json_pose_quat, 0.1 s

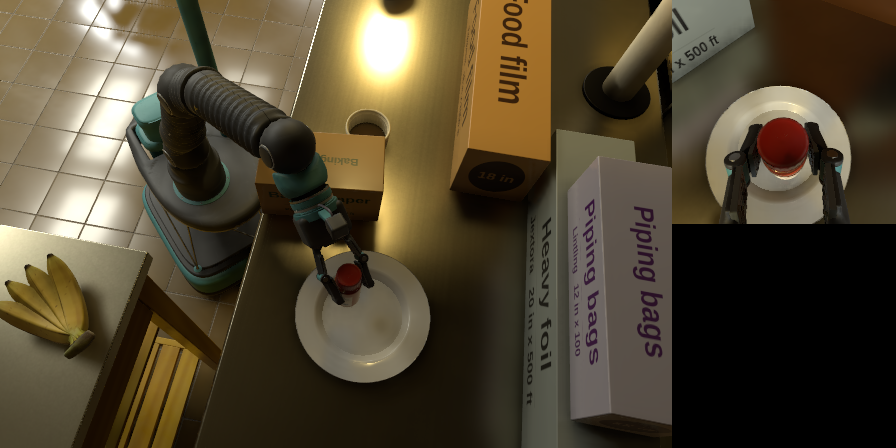R 754 56 1035, 80 -6 -60, -7 -100 0, 41. Camera 939 -105 1760, -35 25 -90, 56 83 1
{"arm": {"position": [0.754, 0.056, 1.035], "rotation": [0.016, 0.895, -0.030, 0.445], "gripper": 0.041}}

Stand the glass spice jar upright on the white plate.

{"arm": {"position": [0.759, 0.057, 1.029], "gripper": 0.030}}
